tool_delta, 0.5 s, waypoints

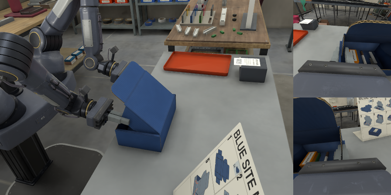R -114 503 602, 93 20 -31, -31 1 -95, 2. L -60 486 821, 90 33 -30, -32 2 -95, 18. Base. Camera 618, -5 57 82, 100 9 0

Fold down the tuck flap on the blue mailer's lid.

R501500500499500500498 L513505445483486516505 B500500500
